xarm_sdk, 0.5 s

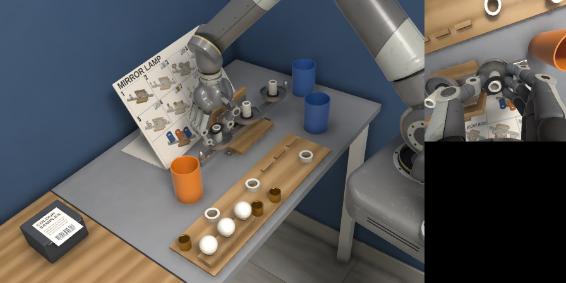R 623 115 117, 0 0 -100, 20 98 0, 36, tips 0 -31 176, 30 29 178, 0 28 178, -30 28 178. Base. Camera -240 796 948, 62 -48 -62, -66 -74 -9
arm.set_servo_cartesian([623.0, 114.9, 116.9, 179.9, 0.2, 168.7])
arm.set_gripper_position(199)
arm.move_thumb(0.0, -30.8, 175.6)
arm.move_index(30.3, 28.7, 177.9)
arm.move_middle(0.0, 28.1, 178.0)
arm.move_ring(-30.3, 28.0, 178.0)
base.move(0.0, 0.0, 0.0)

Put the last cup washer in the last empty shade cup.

arm.set_servo_cartesian([623.2, 115.1, 119.8, 179.9, 0.2, 168.7])
arm.set_gripper_position(182)
arm.move_thumb(0.0, -28.7, 175.6)
arm.move_index(30.3, 28.1, 177.9)
arm.move_middle(0.0, 27.8, 178.0)
arm.move_ring(-30.3, 27.7, 178.1)
base.move(-0.1, 0.0, 0.0)
